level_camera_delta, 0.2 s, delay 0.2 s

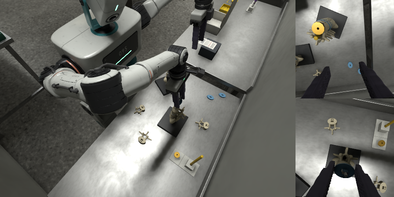R 165 625 362, 22 97 -14, -53 0 -85, 45. L 262 508 631, 17 98 -11, 57 0 82, 65. Base. Camera 873, 2 86 51, 100 -2 0

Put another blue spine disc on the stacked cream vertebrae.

R500560500500500500494 L500500500 B500500500
